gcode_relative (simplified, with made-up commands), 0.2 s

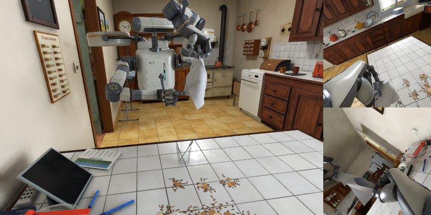R 464 76 1072, 67 73 14, 73 -68 8, 0, tips 15 41 125, 16 53 126, 6 44 71, -10 40 63, -21 40 56. L 512 136 1219, 28 -3 -96, 7 -100 5, 0, tips 17 -37 106, 21 -51 108, 7 -45 63, -10 -43 56, -22 -41 51. Camera 1191 -105 1260, -94 11 -32, 13 99 -4

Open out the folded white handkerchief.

T1 G91 G1 X1.5 Y-15.0 Z8.8 A-4.6 B1.8 C4.8 S0.0
T1 M100 (middle) 0.0 0.0 -1.2
T1 M100 (ring) 0.1 -0.1 -2.3
T1 M100 (little) 0.1 1.0 -0.9
T2 G91 G1 X5.7 Y12.7 Z-8.8 A-1.2 B-4.4 C-4.3 S0.0
